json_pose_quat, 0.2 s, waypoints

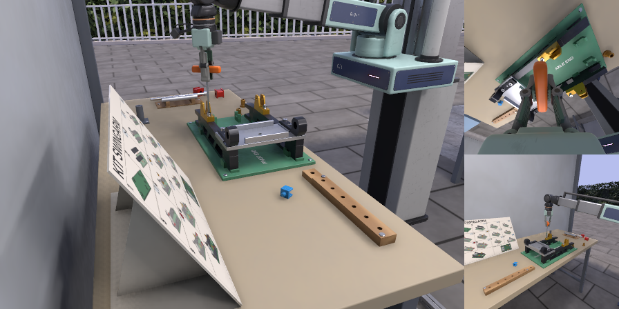R 755 125 1015, 0 1 -100, -60 -80 -1, 16. Base. Camera 1015 1127 1237, -28 -86 -43, -95 33 -3
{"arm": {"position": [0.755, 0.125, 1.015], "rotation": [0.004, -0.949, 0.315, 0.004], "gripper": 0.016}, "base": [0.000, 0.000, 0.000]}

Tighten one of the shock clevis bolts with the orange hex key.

{"arm": {"position": [0.754, 0.123, 1.015], "rotation": [0.003, -1.000, 0.024, 0.005], "gripper": 0.000}}
